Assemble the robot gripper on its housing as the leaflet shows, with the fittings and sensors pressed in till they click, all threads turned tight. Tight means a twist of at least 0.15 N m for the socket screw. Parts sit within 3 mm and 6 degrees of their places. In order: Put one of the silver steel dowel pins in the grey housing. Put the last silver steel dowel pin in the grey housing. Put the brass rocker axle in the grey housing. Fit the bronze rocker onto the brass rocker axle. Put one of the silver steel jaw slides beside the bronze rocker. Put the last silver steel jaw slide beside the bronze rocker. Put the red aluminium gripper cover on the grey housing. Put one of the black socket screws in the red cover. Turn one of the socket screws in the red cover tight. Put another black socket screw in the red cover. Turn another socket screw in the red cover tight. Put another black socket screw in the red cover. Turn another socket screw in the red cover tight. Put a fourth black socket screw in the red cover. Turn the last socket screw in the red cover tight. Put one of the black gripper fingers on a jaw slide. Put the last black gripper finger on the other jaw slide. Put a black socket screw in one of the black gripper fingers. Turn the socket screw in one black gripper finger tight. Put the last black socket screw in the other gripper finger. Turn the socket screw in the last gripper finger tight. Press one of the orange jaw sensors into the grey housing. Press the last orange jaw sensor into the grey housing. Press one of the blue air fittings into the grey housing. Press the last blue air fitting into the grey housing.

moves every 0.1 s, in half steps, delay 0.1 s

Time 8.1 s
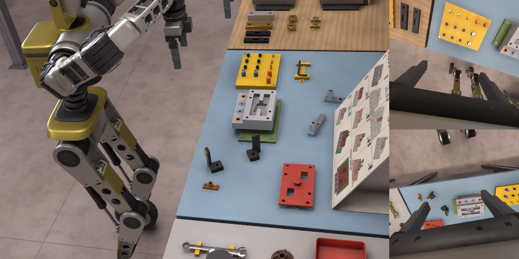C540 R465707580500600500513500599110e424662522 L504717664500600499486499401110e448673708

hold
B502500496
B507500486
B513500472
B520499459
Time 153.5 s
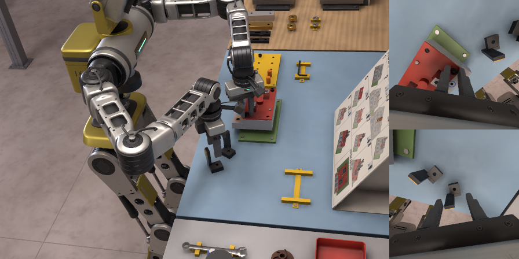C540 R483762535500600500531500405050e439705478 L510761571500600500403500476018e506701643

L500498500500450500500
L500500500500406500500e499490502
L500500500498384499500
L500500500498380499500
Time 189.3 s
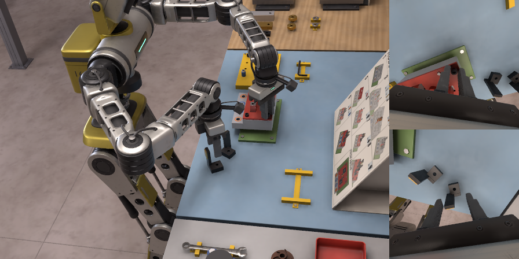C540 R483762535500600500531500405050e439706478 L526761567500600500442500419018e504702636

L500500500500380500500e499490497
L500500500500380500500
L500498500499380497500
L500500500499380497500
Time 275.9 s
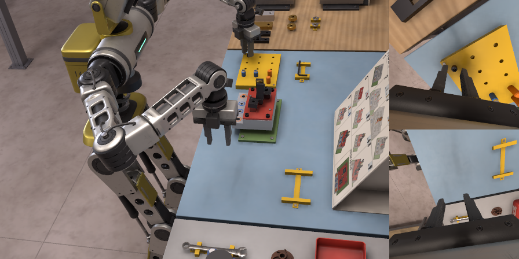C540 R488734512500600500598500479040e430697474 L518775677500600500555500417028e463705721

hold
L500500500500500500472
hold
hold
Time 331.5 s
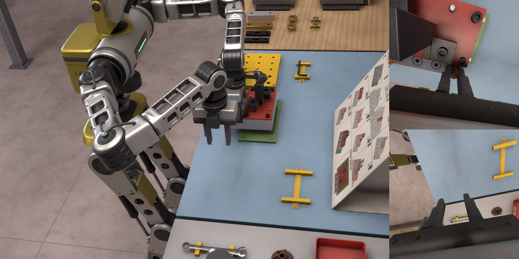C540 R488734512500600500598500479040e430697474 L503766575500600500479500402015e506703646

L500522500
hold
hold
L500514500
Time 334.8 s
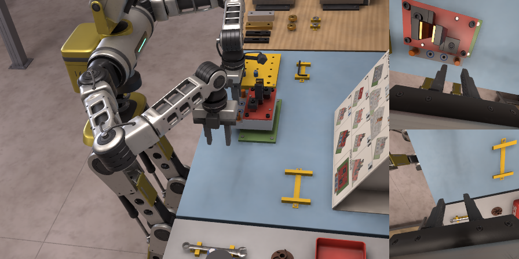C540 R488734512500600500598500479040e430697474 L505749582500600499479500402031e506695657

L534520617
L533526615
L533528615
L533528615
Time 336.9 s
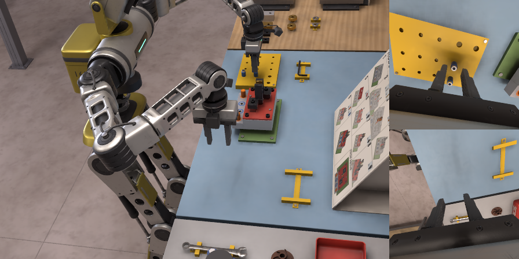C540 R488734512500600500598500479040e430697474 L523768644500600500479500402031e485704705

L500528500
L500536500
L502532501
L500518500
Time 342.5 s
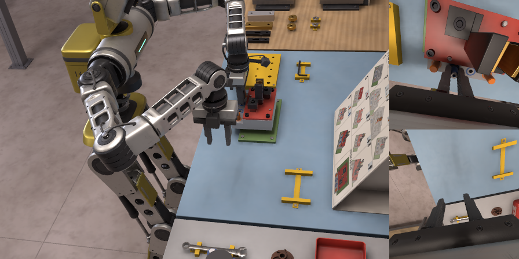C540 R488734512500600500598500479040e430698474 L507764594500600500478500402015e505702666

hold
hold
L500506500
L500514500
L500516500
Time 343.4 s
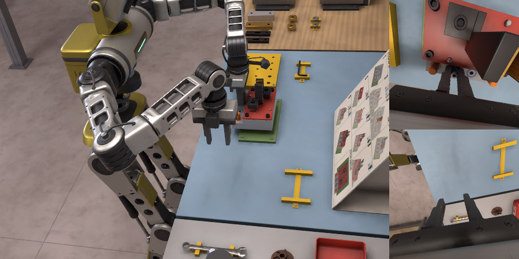C540 R488734512500600500598500479040e430698474 L507766594501600500478500402015e505704666

L500526500
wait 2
L500516500
L500508500
L500500500
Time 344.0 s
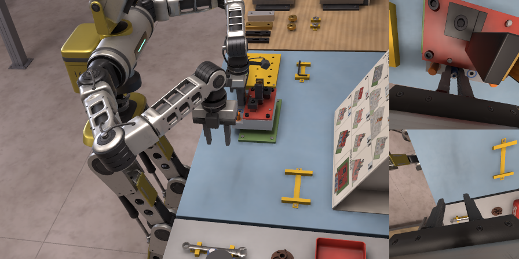C540 R488734512500600500598500479040e430698474 L507766594500600500478500402015e505704666

L500492500
hold
hold
hold
hold
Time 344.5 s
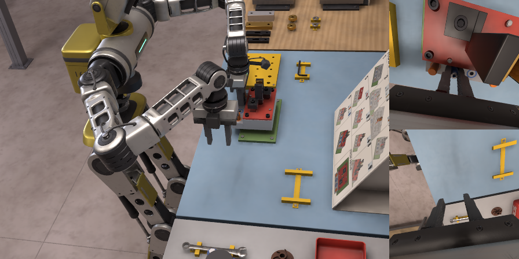C540 R489734512500600500598500479040e430698474 L507766594500600500478500402015e505704666

L500494500
L500498500
hold
L500498500502500501511
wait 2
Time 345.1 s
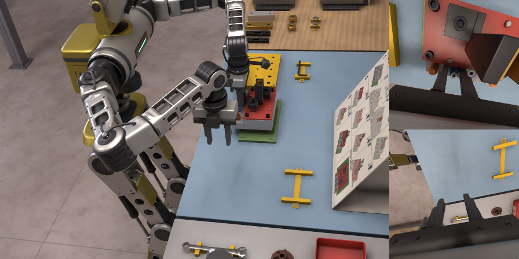C540 R488734512500600500598500479040e430698474 L507766594500600500478500402026e505704666

L499502502500500500500
hold
hold
hold
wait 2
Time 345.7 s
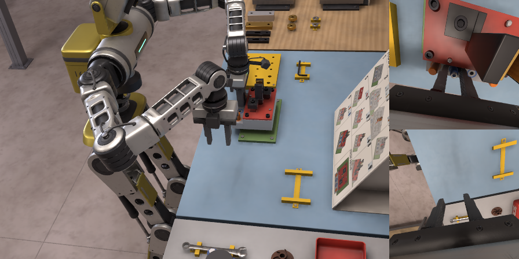C540 R488734512500600500598500479040e430698474 L507766594500600500478500402026e505704666

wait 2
L500482500
L498460504
L501442522
L503440547500500500505
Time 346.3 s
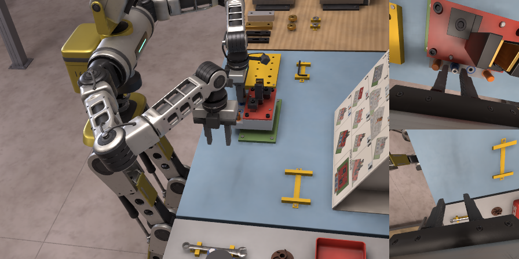C540 R488734512500600500598500479040e430698474 L507759596500600500478500402026e505700668

L509468580e477478577
L510502607
L511520620
L510522622
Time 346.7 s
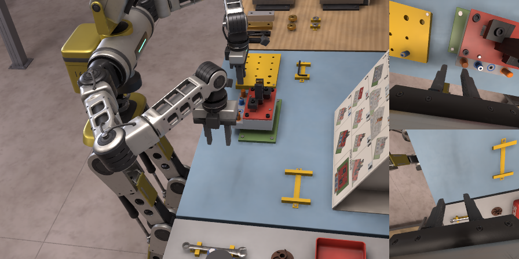C540 R488734512500600500598500479040e430698474 L509756617501600500478500402031e497699688

L511522620
L511526616
L510534598
L507540575
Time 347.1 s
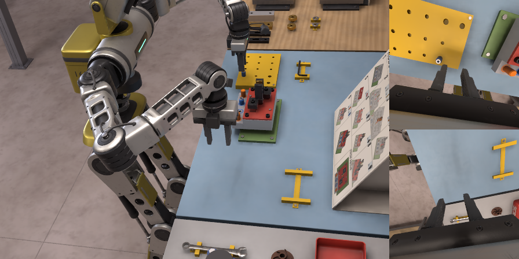C540 R488734512500600500598500479040e430698474 L512762641501600500478500402031e483702708

L503536543
L501526513
L502514501
hold
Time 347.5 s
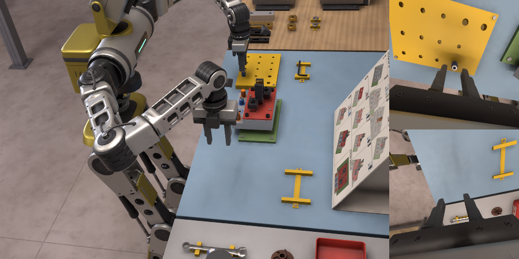C540 R488734512500600500598500479040e430698474 L512768647501600500478500402031e479704711

hold
hold
L500514500
L500528500e503502497
L500534500
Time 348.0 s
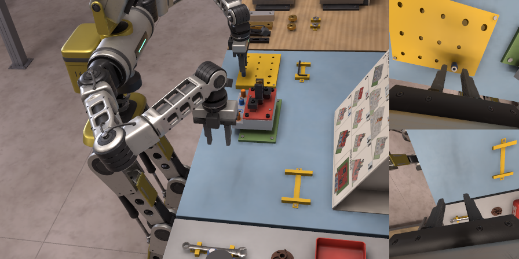C540 R488734512500600500598500479040e430698474 L512770647500600500478500402031e480705710

L500530500
L498520499
L500506500
hold
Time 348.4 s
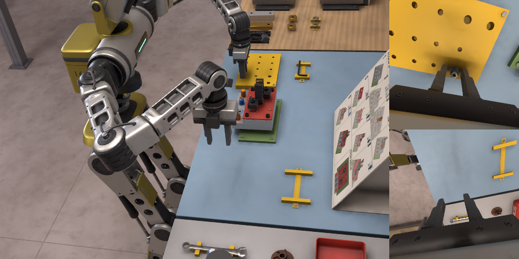C540 R488734512500600500598500479040e430697474 L512775647501600500478500402031e480706710

L500500500499500502469
L500500500
L500500500500500500500
hold
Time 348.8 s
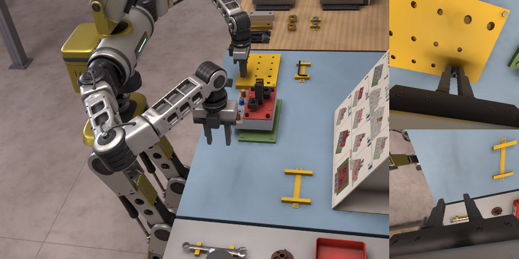C540 R488734512500600500598500479040e430698474 L512775647500600500478500402015e480706710

hold
hold
L500482500
L500464496
L497446477
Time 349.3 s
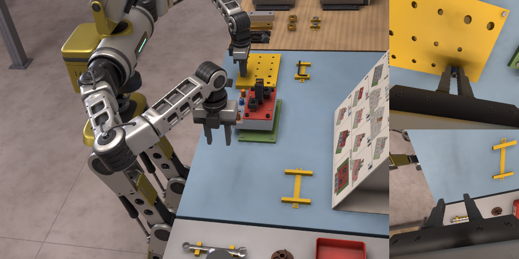C540 R488734512500600500598500479040e430697474 L512773647500600500478500402015e480705710

L495436452
L493440421
Re500502500 L488452397e567476427
L486458387
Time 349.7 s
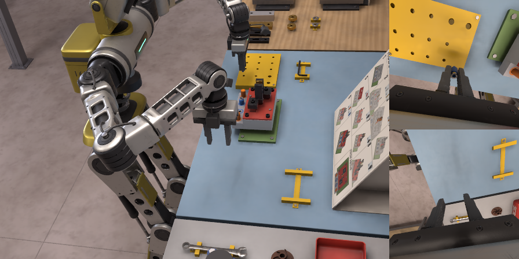C540 R488734512500600500598500479040e430698474 L511760634500600500478500402015e490700700

L487458385
L487462385
L487466383
L488470381e535478389
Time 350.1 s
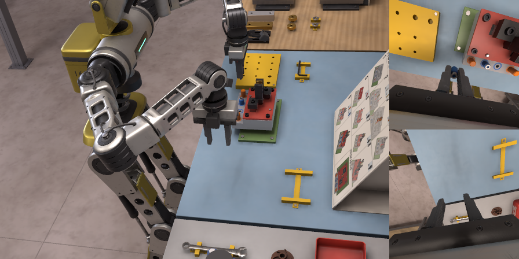C540 R488734512500600500598500479040e430698474 L508752609500600500478500402015e502696678

L487478385e524478389
L488504407
L493532436
L496554468
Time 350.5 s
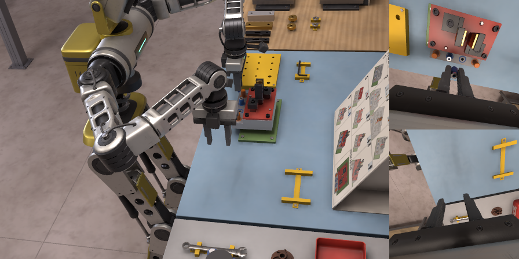C540 R488734512500600500598500479040e430698474 L505750587500600501478500402015e506695658

L500558489
L500548500
L499532502
L500514500
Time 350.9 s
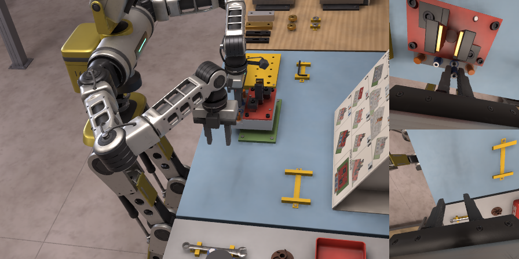C540 R488734512500600500598500479040e430698474 L505761584500600500478500402015e506700656

L502504501
hold
hold
L500504500
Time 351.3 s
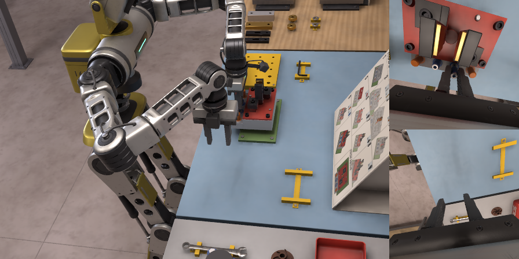C540 R488734512500600500598500479040e430698474 L505762585500600500478500402015e506701656

L500510500
L500512500
L500510500
L500506500
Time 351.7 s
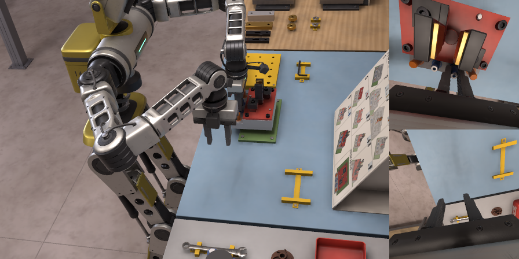C540 R488734512500600500598500479040e430698474 L505764584500600500478500402015e506702656

hold
hold
hold
L500506500
L500514500
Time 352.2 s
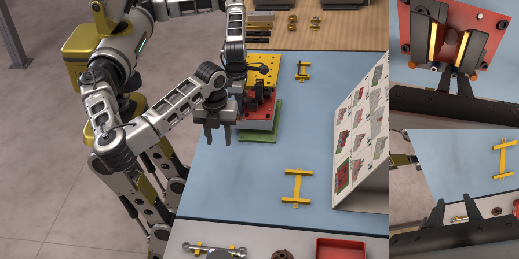C540 R488734512500600500598500479040e430698474 L505765584500600500478500402015e506702656

L500518500
L500518500501500498500
L500522500
L500526500
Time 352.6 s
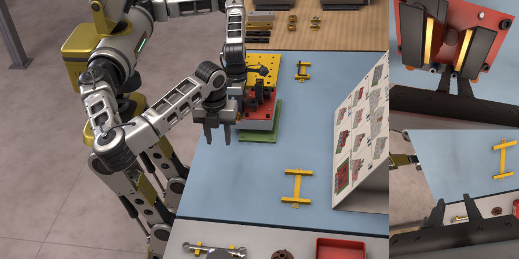C540 R488734512500600500598500479040e430698474 L505766584501600500479500402015e506703656

L500528500
hold
hold
L499518502
L499510502
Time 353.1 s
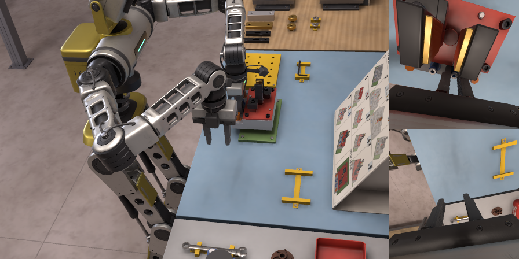C540 R488734512500600500598500479040e430698474 L505766584501600500479500402015e506703656

L499500502
L500494500
L500492500
hold
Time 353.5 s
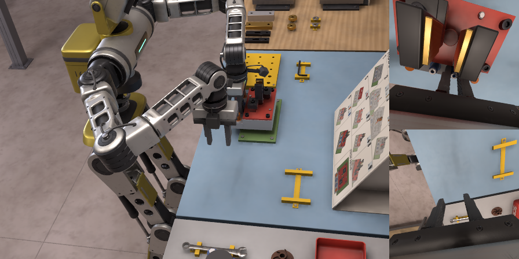C540 R489734512500600500598500479040e430698474 L505766584501600500478500402015e506703656

hold
L500496500
L500498500
hold
L499500502500500500511
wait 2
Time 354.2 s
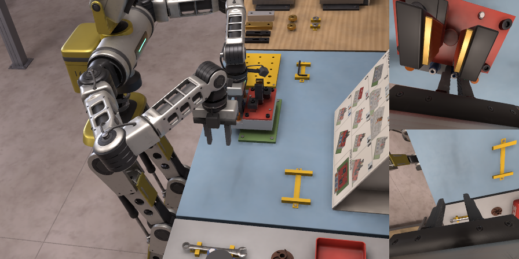C540 R488734512500600500598500479040e430698474 L505766585501600499479500402026e506703656

L500500500
hold
hold
L500480500
L500456500
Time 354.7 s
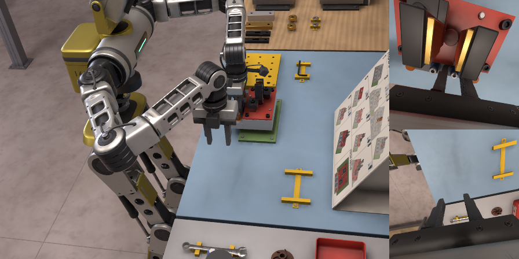C540 R488734512500600500598500479040e430698474 L505765585501600500479500402026e506702656

L501422503
L503404512502500501540
L514420552501498503540
L527452593499494502540
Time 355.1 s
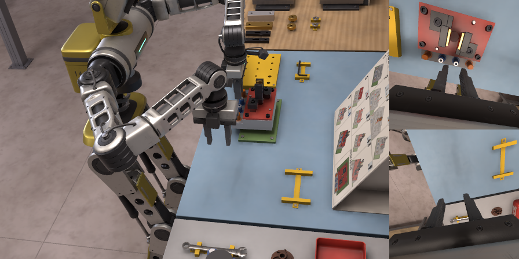C540 R488734512500600500598500479040e430698474 L506748589500600500479500402055e505694661

L534472617500494500533
L532480621502494501500e467492612
L533482619502494501500
L535484620500494500500
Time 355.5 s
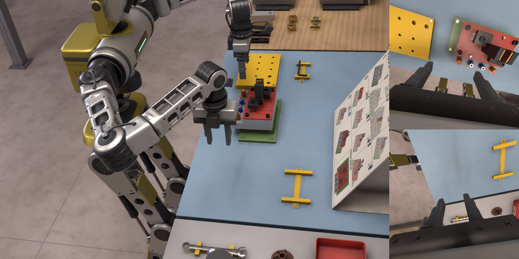C540 R488734512500600500598500479040e430698474 L514742615500600500484500401088e499693685

L534484622500494500500
L535482620502494501500
L533482619502494501500
L533484619502494501500
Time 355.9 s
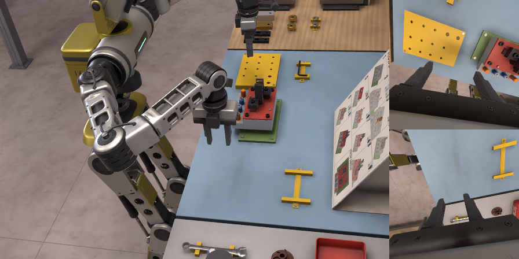C540 R488734512500600500598500479040e430698474 L521738641500600500488500401088e487695703

L534484617500494500500
L532484608500494500500
L525488583
L515492555503496499500
